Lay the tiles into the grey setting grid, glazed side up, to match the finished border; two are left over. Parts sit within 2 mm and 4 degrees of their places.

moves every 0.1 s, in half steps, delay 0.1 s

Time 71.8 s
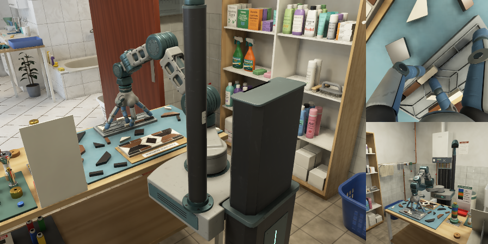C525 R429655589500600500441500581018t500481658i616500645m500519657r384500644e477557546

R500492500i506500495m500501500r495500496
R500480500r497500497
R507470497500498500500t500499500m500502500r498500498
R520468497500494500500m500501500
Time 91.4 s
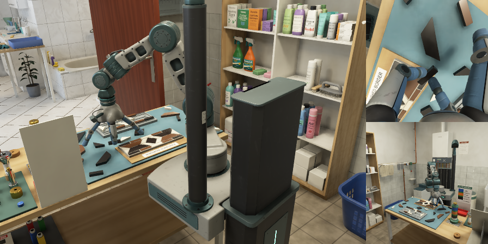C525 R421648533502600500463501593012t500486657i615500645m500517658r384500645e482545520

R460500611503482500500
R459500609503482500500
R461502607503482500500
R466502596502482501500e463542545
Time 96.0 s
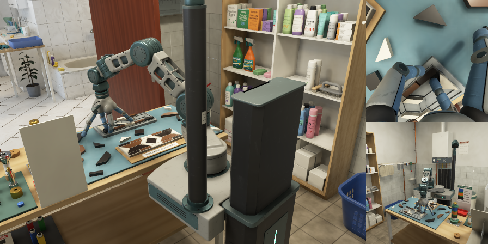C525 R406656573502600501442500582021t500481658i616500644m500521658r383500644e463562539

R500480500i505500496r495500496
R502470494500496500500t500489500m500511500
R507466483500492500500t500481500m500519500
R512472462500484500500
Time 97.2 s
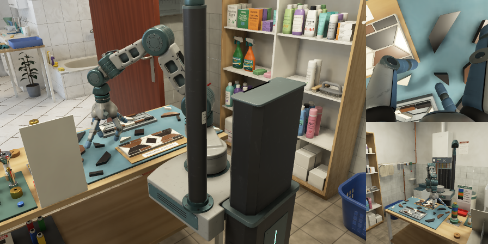C525 R415649537500600501409499541059t500461658i624500638m500539658r376500638e477548523

R499500388496452499500
R494500388496452499500e496502468
R490500387497452500500
R487508395497456500500
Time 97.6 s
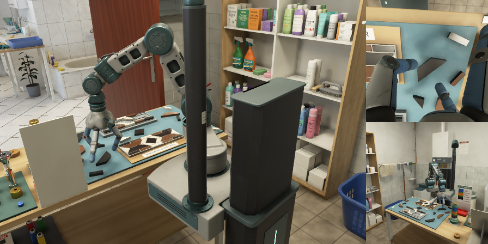C525 R415649513500600499400500506059t500461658i624500638m500539658r376500638e477546515

R483522407496462499500
R486530431497470498500
R491532454498480499500
R494524474499490502500
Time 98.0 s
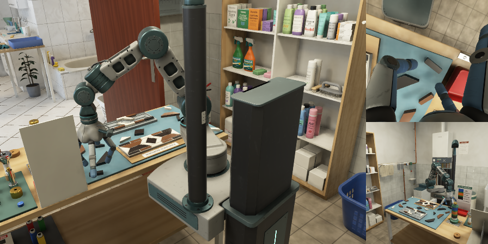C525 R413652494501600497402500478059t500461658i624500638m500539658r376500638e471548508

R497512490499496502500
R500502500
hold
hold
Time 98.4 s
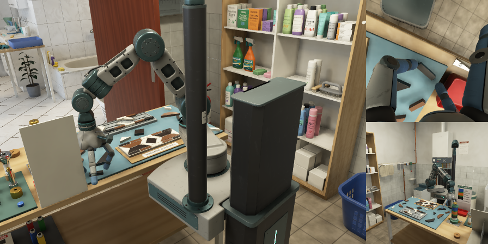C525 R412656490501600497404500473059t500461658i624500638m500539658r376500638e469549507

R500508500
R503516500t500502499m500497499
R501520498t500502500m500498500
R500516500t500505500m500494500
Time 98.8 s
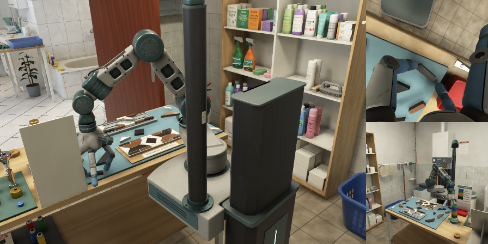C525 R412658490501600497404500473057t500462657i624500638m500538657r376500638e468550506

R500508500t500505500
Rt500505500m500495500
Rt500502500m500494500
Rt500502499i499500501m500496498
Ri498500502m500496498r502500502
Ri497500503r503500503
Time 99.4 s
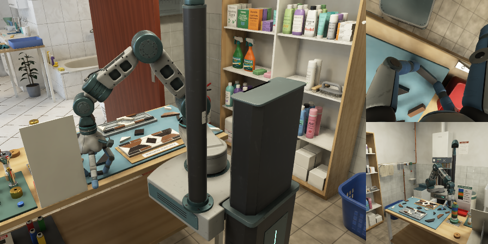C525 R412659490501600497404500473048t500466658i624500639m500533658r376500638e467550506

R500496500m500497499r503500503
R500492500
R500482500i498500501
R500474503
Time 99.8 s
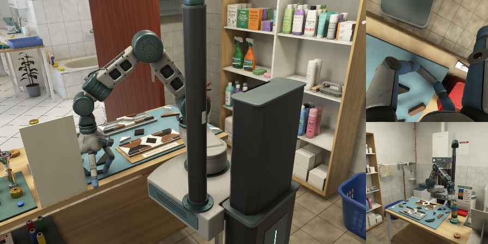C525 R412658490501600497404500473048t500466657i621500641m500533657r379500641e468550506

R498468513i498500502r501500501
R495464528500498500500i496500503
R492466553500494500500
R488472575500492500500
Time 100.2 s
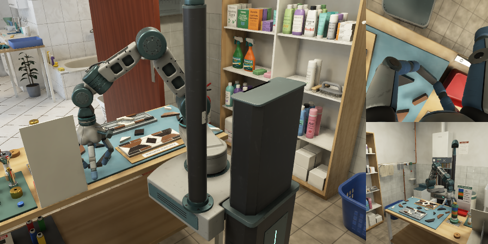C525 R411651494500600497404499472048t500466657i617500644m500533657r380500642e471548508

R484484599500490500500
R480496614501488498500
R479500623501488498500
R479500623500488500500
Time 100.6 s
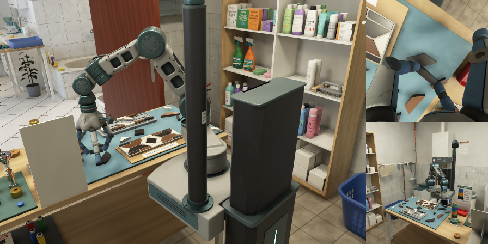C525 R408648516501600497407500464048t500466657i615500645m500533657r381500642e471549515

R480500621500488500500
R480500621502490501500
R478500620502490501500e480532549
R478500620502488501500e477540553
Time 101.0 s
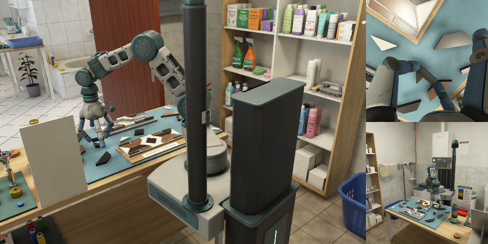C525 R403648541502600496410500456048t500466657i615500645m500533657r381500642e466553526

R480502621502488501500
R480502621502488501500
R478500620502488501500
R478500617502490501500
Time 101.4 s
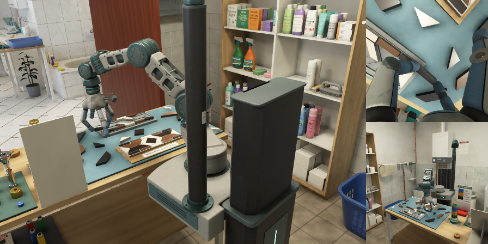C525 R398649567502600496415499448048t500466657i615500645m500533657r381500642e460562537

R480500604503490500500
R483502586503492500500
R487514560502494501500
R492524536
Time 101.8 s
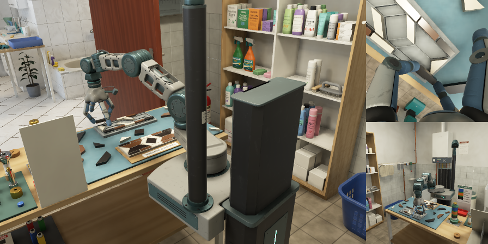C525 R394649588502600497418500442048t500466657i615500645m500533657r381500642e452574548

R496518517502498501500
R497506505
hold
hold
